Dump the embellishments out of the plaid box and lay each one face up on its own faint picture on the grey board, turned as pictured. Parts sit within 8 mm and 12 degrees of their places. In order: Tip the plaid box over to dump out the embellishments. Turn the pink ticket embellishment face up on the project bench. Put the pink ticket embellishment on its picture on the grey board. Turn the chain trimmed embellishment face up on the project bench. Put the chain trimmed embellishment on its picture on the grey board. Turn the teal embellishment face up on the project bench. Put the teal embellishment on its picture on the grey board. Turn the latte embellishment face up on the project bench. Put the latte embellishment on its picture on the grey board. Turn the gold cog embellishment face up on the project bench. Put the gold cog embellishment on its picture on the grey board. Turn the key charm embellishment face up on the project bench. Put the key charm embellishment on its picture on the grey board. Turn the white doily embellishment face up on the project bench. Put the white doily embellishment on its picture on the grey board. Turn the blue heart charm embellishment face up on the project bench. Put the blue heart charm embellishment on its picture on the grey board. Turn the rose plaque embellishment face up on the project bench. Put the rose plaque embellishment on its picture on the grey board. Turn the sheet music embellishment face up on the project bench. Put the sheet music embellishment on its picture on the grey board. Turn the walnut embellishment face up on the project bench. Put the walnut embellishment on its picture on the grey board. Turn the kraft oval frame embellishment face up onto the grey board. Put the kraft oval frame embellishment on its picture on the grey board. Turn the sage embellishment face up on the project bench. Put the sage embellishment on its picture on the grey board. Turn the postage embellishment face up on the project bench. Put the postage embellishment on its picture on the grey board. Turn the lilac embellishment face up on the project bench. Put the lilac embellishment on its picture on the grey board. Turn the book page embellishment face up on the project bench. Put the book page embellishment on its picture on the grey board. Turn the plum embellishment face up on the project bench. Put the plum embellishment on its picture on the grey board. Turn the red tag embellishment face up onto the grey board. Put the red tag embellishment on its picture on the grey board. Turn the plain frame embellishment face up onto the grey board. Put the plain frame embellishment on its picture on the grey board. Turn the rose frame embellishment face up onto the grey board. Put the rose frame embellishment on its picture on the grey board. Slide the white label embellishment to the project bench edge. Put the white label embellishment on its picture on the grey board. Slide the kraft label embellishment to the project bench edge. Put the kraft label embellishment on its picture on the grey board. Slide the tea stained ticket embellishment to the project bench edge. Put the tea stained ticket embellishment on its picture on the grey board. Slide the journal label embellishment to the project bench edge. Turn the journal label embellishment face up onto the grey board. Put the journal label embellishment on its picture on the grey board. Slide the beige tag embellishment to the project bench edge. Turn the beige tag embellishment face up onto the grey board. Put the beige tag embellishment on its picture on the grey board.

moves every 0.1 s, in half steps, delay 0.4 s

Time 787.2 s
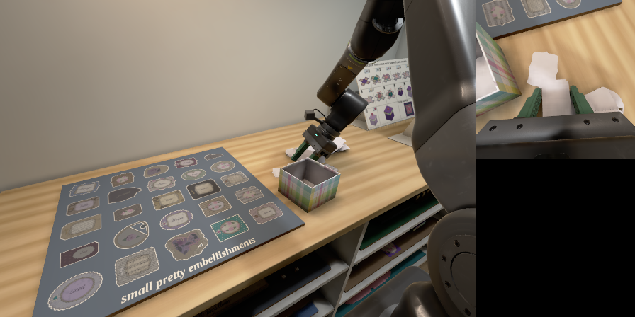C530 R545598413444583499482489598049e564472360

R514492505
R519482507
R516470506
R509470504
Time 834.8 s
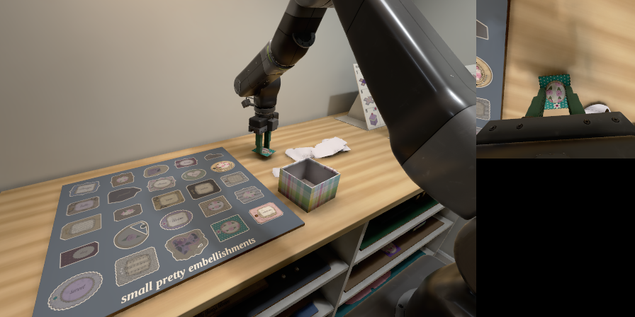C530 R520594434500600500566500575035e536479363

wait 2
R498484494500502500500
R496468485500508500500
R488462456500526500500
R479466423500546500500
R471478398500562500500
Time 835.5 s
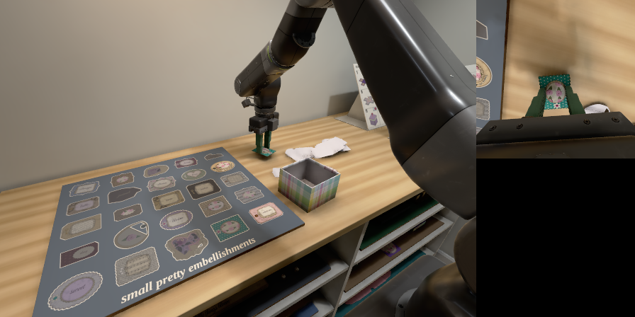C530 R520594435500600500566500575035e536479363

R465492385500572500500
R464498381500574500500
R466500381500574500500
R466500381500576500500
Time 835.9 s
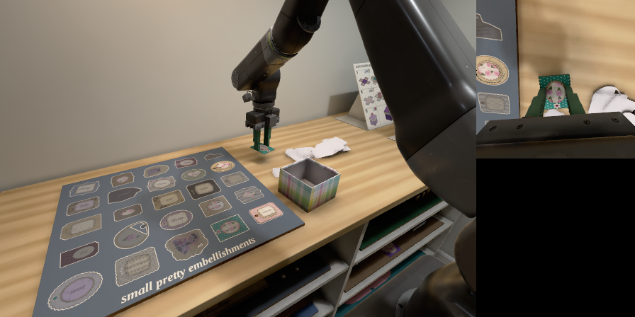C530 R517587425500600500580500560035e536471355

R466498381498576501500
R466498381499576502500
R466498381501576502500
R464498381500574500500
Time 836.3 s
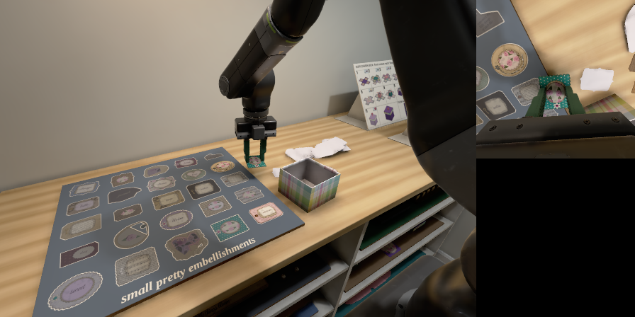C530 R508587396500600501600500502035e532459336

R465502383498574501500
R469516392498570501500
R475530407498558501500
R485540444498536501500
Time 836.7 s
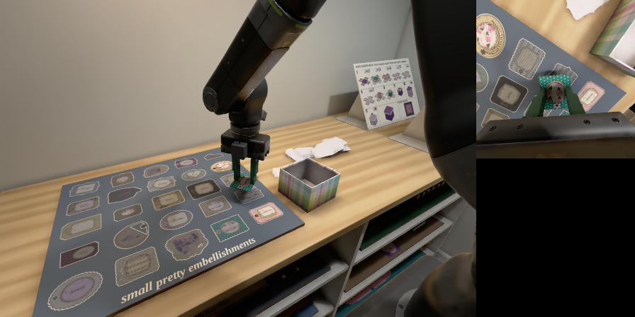C530 R502587373500600501588501453035e530454324

R495544481500514500500
R499532498501504502500
R502516499499500502508
hold
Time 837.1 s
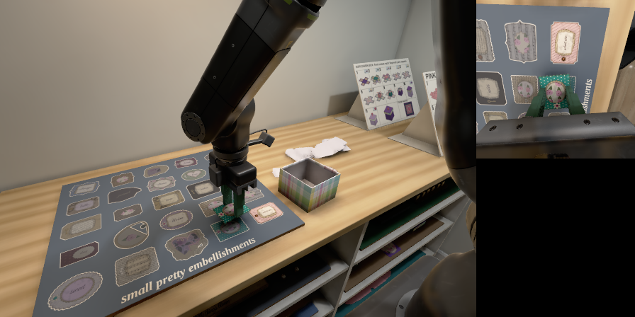C530 R494590349500600500554500416035e525452313

R502500499500500500500
hold
hold
hold
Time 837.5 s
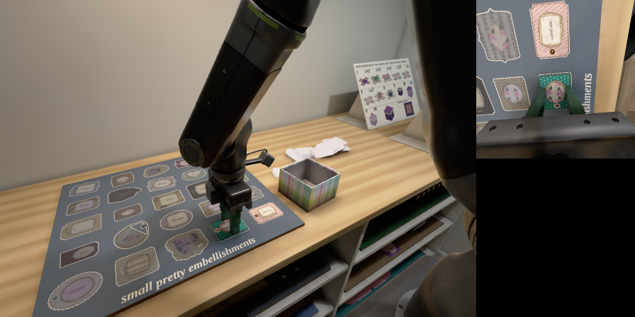C530 R494597347500600500548500412035e519456314

hold
hold
R502498501
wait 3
R502480499
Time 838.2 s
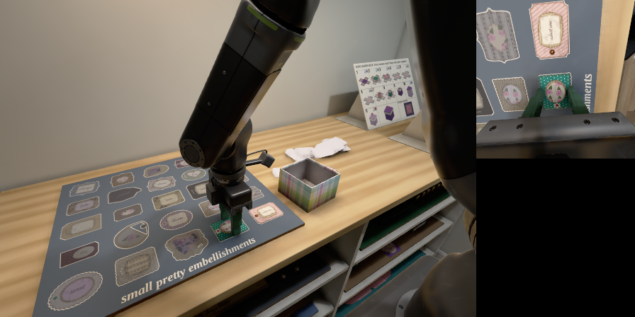C530 R494597347500600500548500412043e519456314

R505456503500496500500
R516426514501484498500
R531404531501470496516
R552408554502448491500
R570428577505428488500
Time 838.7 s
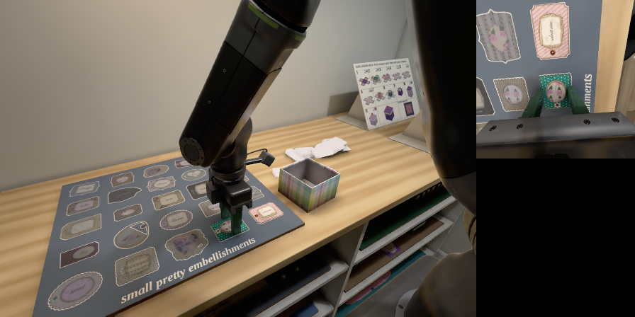C530 R494596347500600500548500412043e520455314

R582458590507416488500
R588480599510408489500
R591492600514406490500
R591498600514406492500
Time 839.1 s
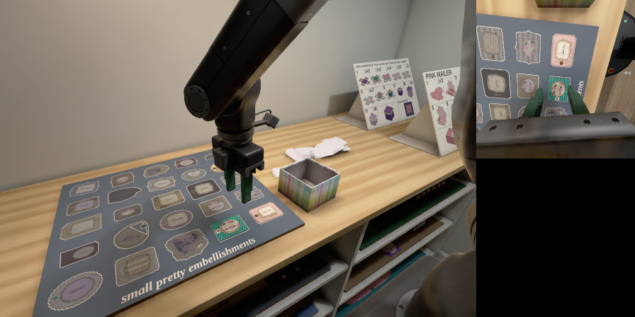C530 R500577354503600502568499427043e535446309

R585502593515410494500
R579502587515416496500
R573500578514424498500
R565500572513432501500
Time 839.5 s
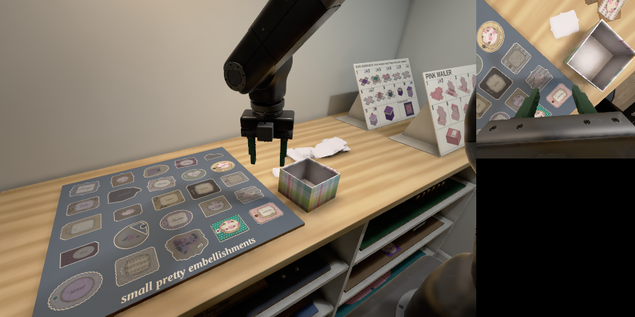C530 R519571375506599513599496485059e545444314

R561502566511438501500
R558502563511438503500
R556500562511438503500
R556500562509440504500
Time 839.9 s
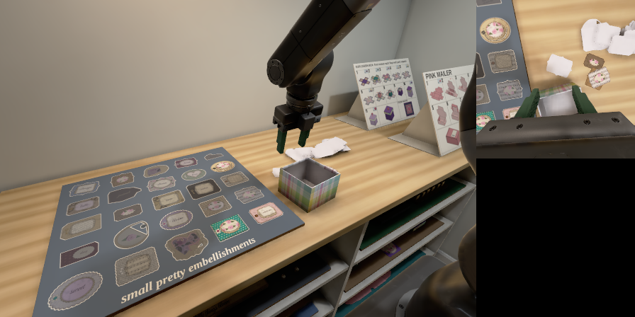C530 R536571394496597524588492547059e553445321

R558502563508438506500
R564510568508430508500
R567518573508426508500
R565538572506430509500
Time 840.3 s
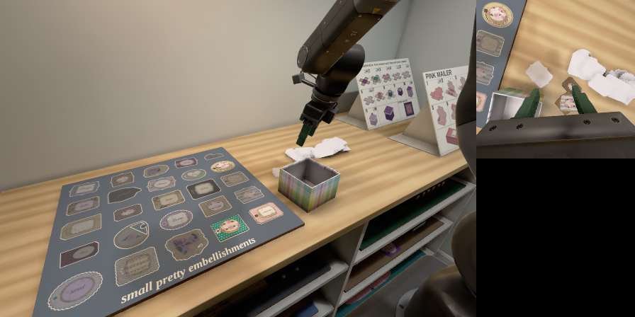C530 R549571409482595526557489581059e560447331

R558560561505436509500
R537562540503456505500
R517548516502482501500
R502524499502496499500
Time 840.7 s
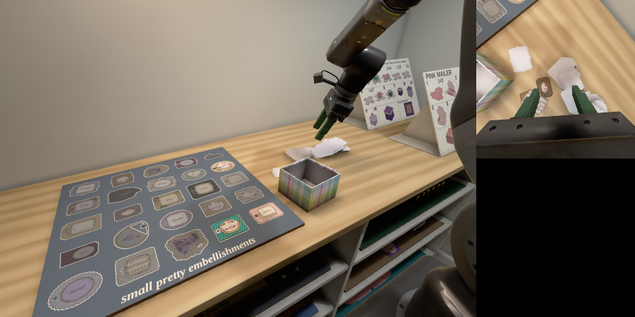C530 R563574425464592517510486598059e571456347

R499508496
hold
hold
hold
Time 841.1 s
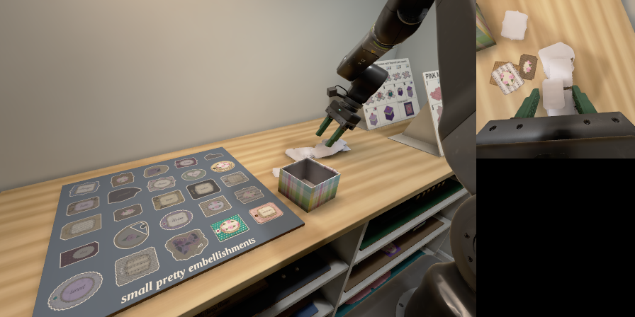C530 R572586435456590505478484596059e578471364

hold
hold
R497496497
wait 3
R506508498510498497500
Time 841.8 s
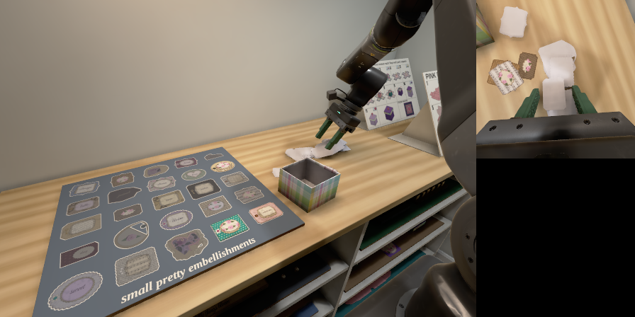C530 R572588434456590506478483596059e578471364

R510520499519498495500
R512528499521500494500
R510530499519502495500
R506524498
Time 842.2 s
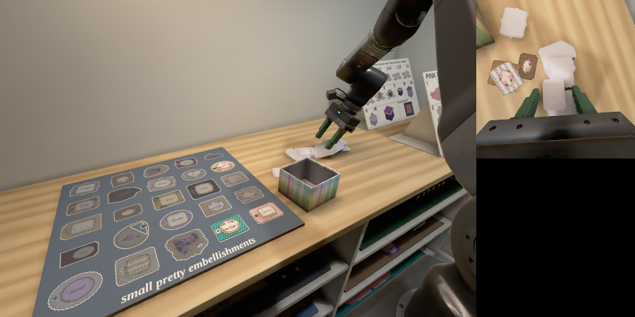C530 R572588434457590508478481596059e578471364

R501512498504500501500
R499504498
R499500498500500500500
hold
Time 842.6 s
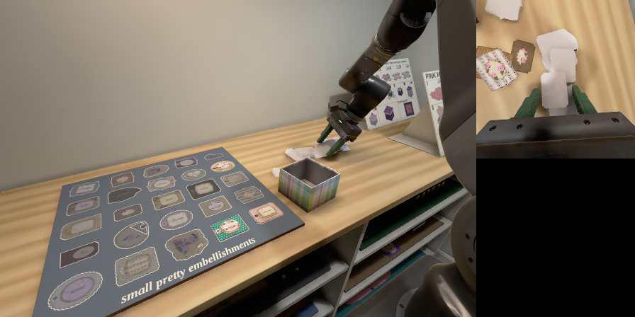C530 R574594435460590520477470593059e579471364

hold
R499496498500500500497
hold
hold
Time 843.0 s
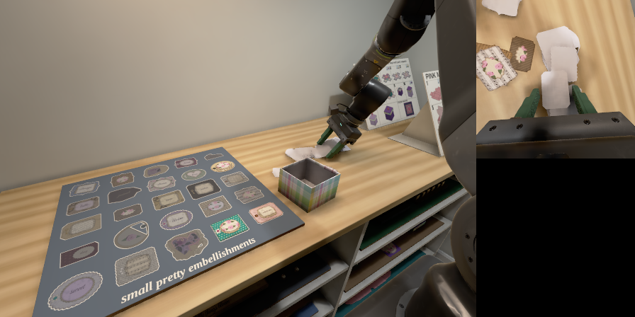C530 R574595435460589520477469592059e579472364

hold
R499498496500500500497
hold
R499498498500500500497
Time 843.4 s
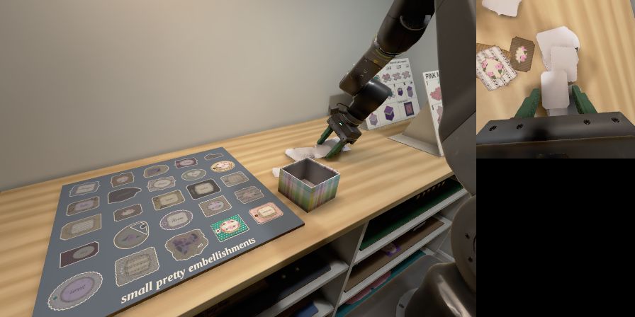C530 R574595435460589520477469592057e579472364

hold
R499498498500500500497
hold
R499498498502500499497
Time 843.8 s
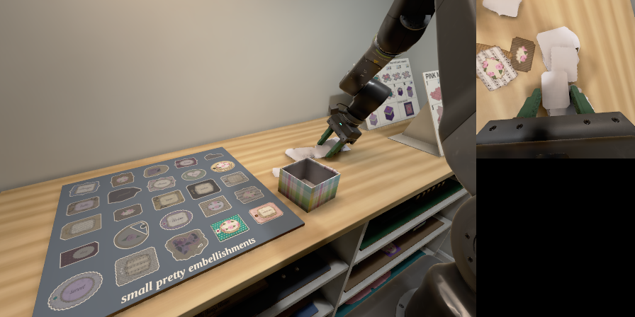C530 R574595435460589520477469592051e579472364

hold
R497492497
R497482497
R499476498
